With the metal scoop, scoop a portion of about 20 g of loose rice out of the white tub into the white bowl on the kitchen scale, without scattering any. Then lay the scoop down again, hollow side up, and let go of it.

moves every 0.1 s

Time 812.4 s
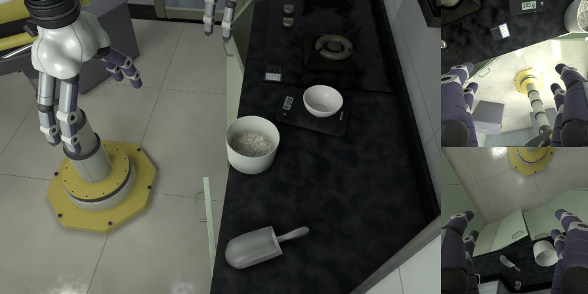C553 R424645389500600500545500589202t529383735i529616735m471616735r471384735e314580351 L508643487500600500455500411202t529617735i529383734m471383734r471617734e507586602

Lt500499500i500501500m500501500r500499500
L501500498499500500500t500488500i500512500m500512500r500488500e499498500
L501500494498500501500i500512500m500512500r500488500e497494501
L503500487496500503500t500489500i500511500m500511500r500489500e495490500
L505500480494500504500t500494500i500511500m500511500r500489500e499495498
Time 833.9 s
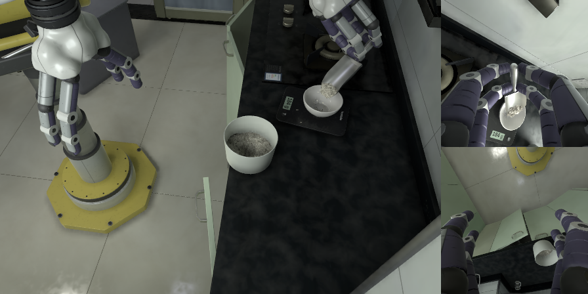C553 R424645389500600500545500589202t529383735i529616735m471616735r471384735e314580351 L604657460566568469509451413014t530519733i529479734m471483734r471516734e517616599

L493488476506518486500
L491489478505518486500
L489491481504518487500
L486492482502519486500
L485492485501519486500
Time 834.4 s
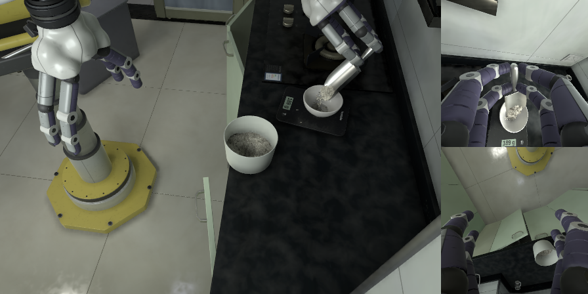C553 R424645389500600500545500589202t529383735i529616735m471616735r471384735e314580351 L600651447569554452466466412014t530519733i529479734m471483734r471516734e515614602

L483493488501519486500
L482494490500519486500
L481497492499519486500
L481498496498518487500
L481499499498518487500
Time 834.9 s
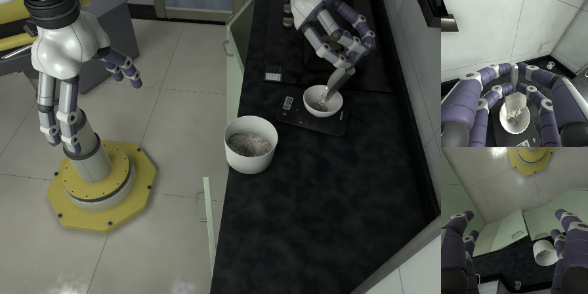C553 R424645389500600500545500589202t529383735i529616735m471616735r471384735e314580351 L590648440563537431432481429014t530519733i529479734m471483734r471516734e506609612

L483499501497516489500
L486500502498513492500e486506517
L490501503498508495500
L486501505499504498500e491510511
L483501505
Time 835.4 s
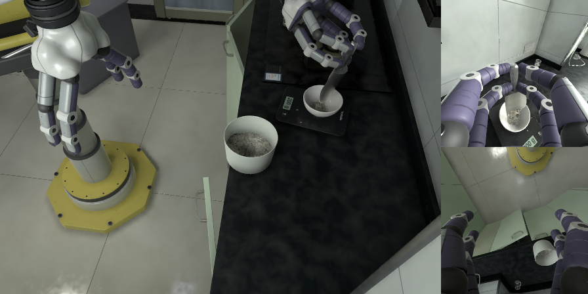C553 R424645389500600500545500589202t529383735i529616735m471616735r471384735e314580351 L582647441553526419418490443014t530519733i529479734m471483734r471516734e499612619

L505499499
L527500491
L511502496500501501500
L480502506
L490496505
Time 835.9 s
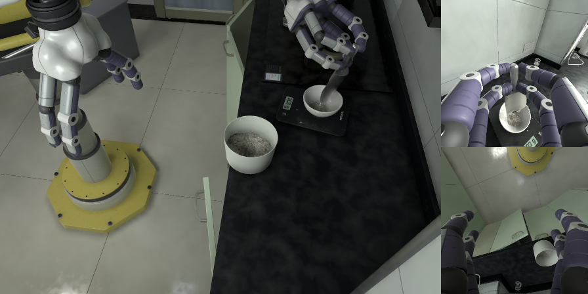C553 R424645389500600500545500589202t529383735i529616735m471616735r471384735e314580351 L582648440552527419418489444014t530519733i529479734m471483734r471516734e499612619

R500499501 L522498495
L522504492
R500501499 L496503501
R497497502 L483495507
hold
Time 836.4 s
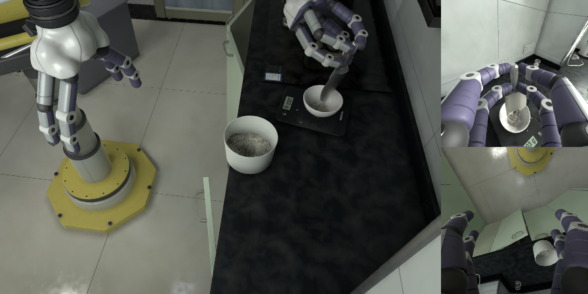C553 R424645389500600500545500589202t529383735i529616735m471616735r471384735e314580351 L583646441552526419418490444014t530519733i529479734m471483734r471516734e500612619

hold
R500501499 L501501499
hold
L500499501
R501501499
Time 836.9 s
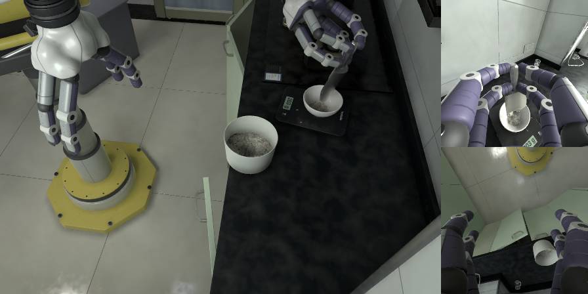C553 R424645389500600500545500589202t529383735i529616735m471616735r471384735e314580351 L584647440552526419418489444014t530519733i529479734m471483734r471516734e500612619

hold
hold
hold
hold
hold
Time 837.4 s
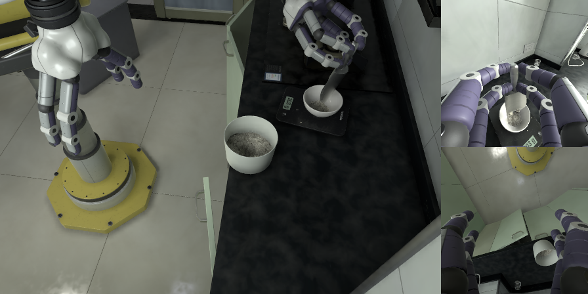C553 R424645389500600500545500589202t529383735i529616735m471616735r471384735e314580351 L584647440552526419418489444014t530519733i529479734m471483734r471516734e500612619

L502499500500498501500
L504499499501496503500
L508498499502492506500
L511496499502488509500
L514496500502486511500
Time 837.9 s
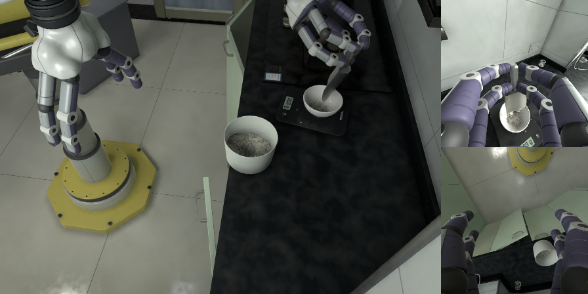C553 R424645389500600500545500589202t529383735i529616735m471616735r471384735e314580351 L587646440558532425426484435014t530519733i529479734m471483734r471516734e503611615

L516497502501484512500
L517498504501483513500
L517498506500483513500
L516499509499483513500
L515501511499483513500
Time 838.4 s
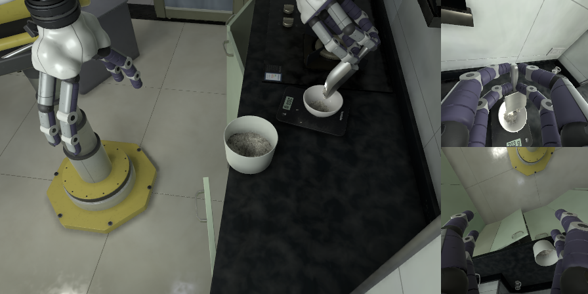C553 R424645389500600500545500589202t529383735i529616735m471616735r471384735e314580351 L596646444567548444452470417014t530519733i529479734m471483734r471516734e512614606

L514502513498483512500
L513503514497483512500
L511503517496483512500
L509504519496483512500
L507505519495482512500
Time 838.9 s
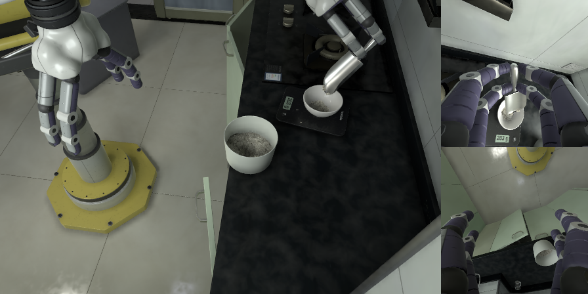C553 R424645389500600500545500589202t529383735i529616735m471616735r471384735e314580351 L602648453569561460486457411014t530519733i529479734m471483734r471516734e517617599

L505506516495483512500
L502506507495486512500i500537481m500537480r500470486
L498506495495489513500
L494508478494491514500
L493508465495494515500
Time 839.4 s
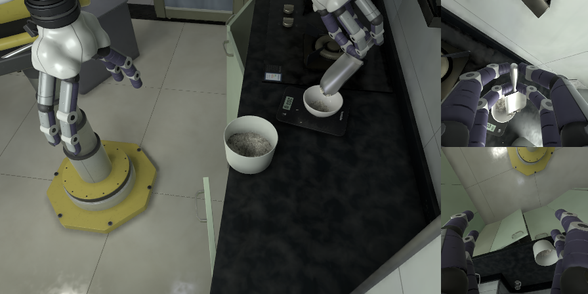C553 R424645389500600500545500589202t529383735i529616735m471616735r471384735e314580351 L602652456563571468515449415014t530519733i529479733m471483734r471516734e522620591

R500500500 L490509455496496514500
L487509450497498513500
L483508446498498511500
L482507445499498509500
L480507445501499506500e516514441
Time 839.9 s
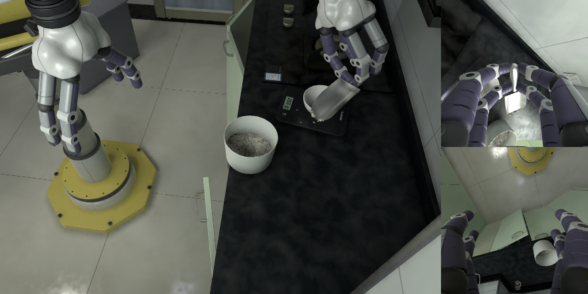C553 R424645389500600500545500589202t529383735i529616735m471616735r471384735e314580351 L594657429545583467533450420014t530519733i529479733m471483734r471516734e533630564

L479507443501499506500
L478506443502499505500
L479506445502499505500
L479506444501499505500
L479507444501499505500
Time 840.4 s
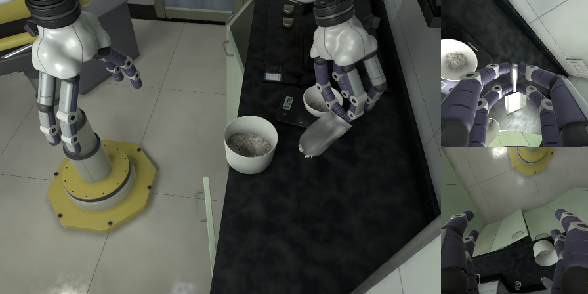C553 R424645389500600500545500589202t529383735i529616735m471616735r471384735e314580351 L583661400535589470540457419014t530519733i529479733m471483734r471516734e538635531

L478507443501499505500
L479507444501499505500
L479506445501499505500
L478507444501499505500
L478508444501499505500
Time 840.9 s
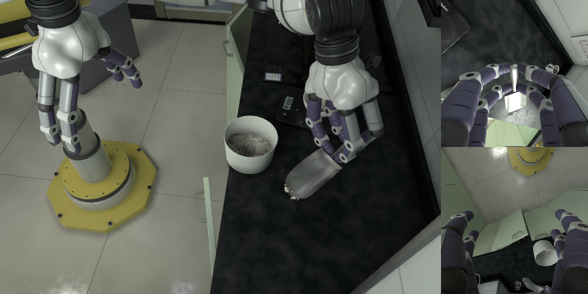C553 R424645389500600500545500589202t529383735i529616735m471616735r471384735e314580351 L571665370525593474546465418014t530519733i529479733m471483734r471516734e534636497

L479510446500500505500
L481515451500499504500
L484522455499499504500
L486531460498498503500
L488538465498498503500
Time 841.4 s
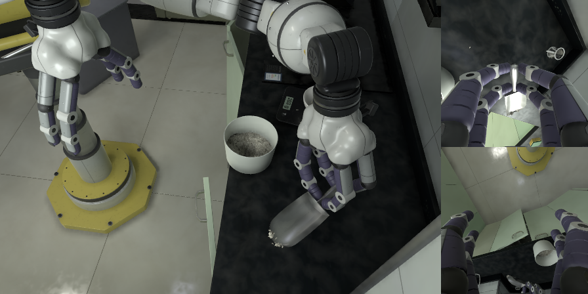C553 R424645389500600500545500589202t529383735i529616735m471616735r471384735e314580351 L561675345516596477551472419014t530519733i529479733m471483734r471516734e524636472

L489541469497498503500
L490540471497498503500
L492537477497498502500
L494531483498498501500
L497523490498499501500
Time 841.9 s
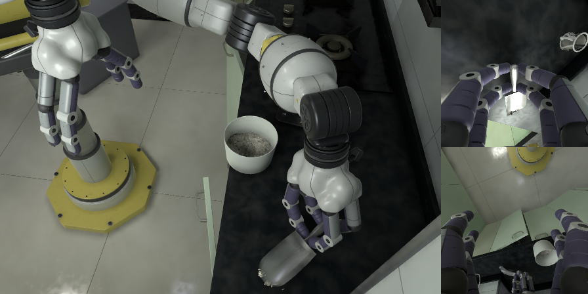C553 R424645389500600500545500589202t529383735i529616735m471616735r471384735e314580351 L555694331511597476555474421014t530519733i529479733m471483734r471516734e518643462

L500516496
L501510500
L501505501
hold
L501501500
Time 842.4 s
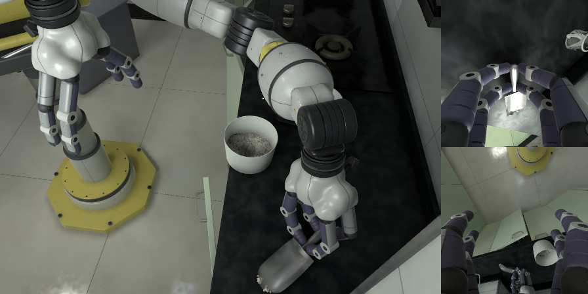C553 R424645389500600500545500589202t529383735i529616735m471616735r471384735e314580351 L555699330511596475556474421014t530519733i529479733m471483734r471516734e518646462

hold
hold
hold
hold
Lt500488496i500520492m500519492r500484494
Lt500499500i500501500m500501500r500499500
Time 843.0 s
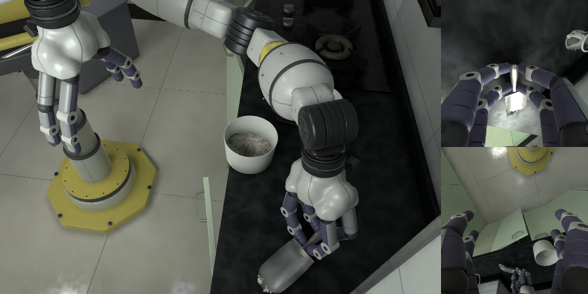C553 R424645389500600500545500589202t529383735i529616735m471616735r471384735e314580351 L555700330510596475556473421014t530519733i529479734m471483734r471516734e518646462

Lt500502500i500498500m500498500r500502500
Lt500504500i500496500m500496500r500504500
Lt500511500i500490500m500487500r500514500
Lt500524500i500476500m500473500r500528500
Lt500518500i500481500m500479500r500522500
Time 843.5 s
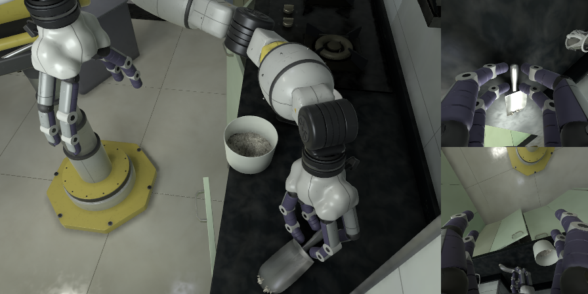C553 R424645389500600500545500589202t529383735i529616735m471616735r471384735e314580351 L555700330510596475556473421039t530533734i529468734m471470734r471530734e518646462

Lt500510500i500489500r500513500
Li500498500
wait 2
Li500500501
L500500500
L500498500
L500493500
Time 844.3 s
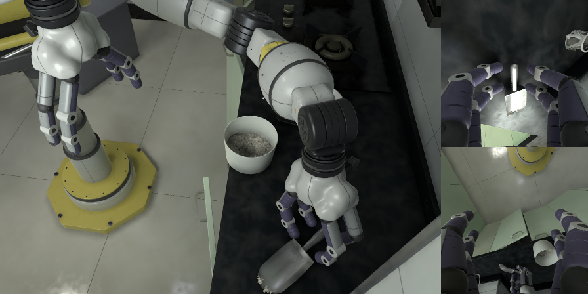C553 R424645389500600500545500589202t529383735i529616735m471616735r471384735e314580351 L555699330511596475556474421060t530543734i529457735m471457734r471543734e518646462

L500485500
L500475500
L500466500
L500461500
L500460500
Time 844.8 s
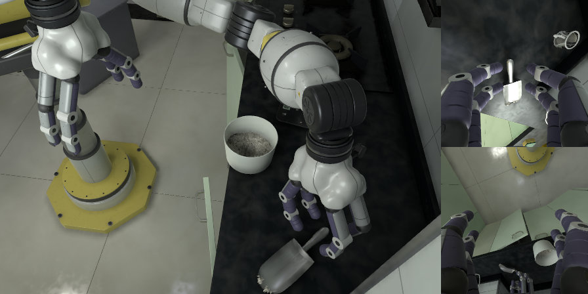C553 R424645389500600500545500589202t529383735i529616735m471616735r471384735e314580351 L556686330511596475556473421060t530543734i529457735m471457734r471543734e518639461

L499466500
L499476500
L500487499
hold
hold
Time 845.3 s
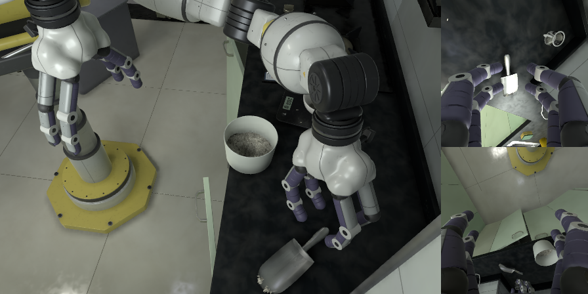C553 R424645389500600500545500589202t529383735i529616735m471616735r471384735e314580351 L555674330510596475556473421060t530543734i529457735m471457734r471543734e517632458

hold
hold
hold
hold
hold
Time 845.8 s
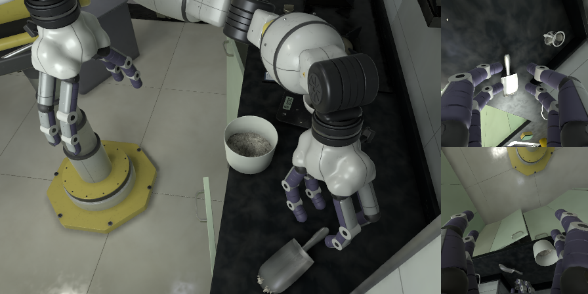C553 R424645389500600500545500589202t529383735i529616735m471616735r471384735e314580351 L555675330511596475556473421060t530543734i529457735m471457734r471543734e517633458

hold
hold
hold
hold
hold
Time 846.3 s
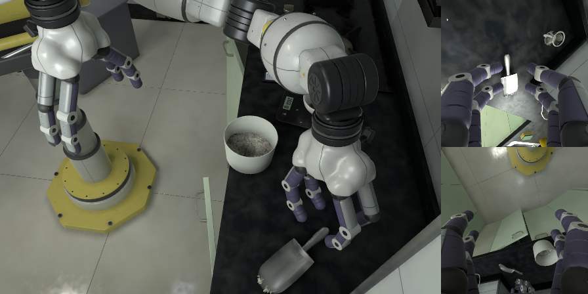C553 R424645389500600500545500589202t529383735i529616735m471616735r471384735e314580351 L555675330511596475556473421060t530543734i529457735m471457734r471543734e517633458

done
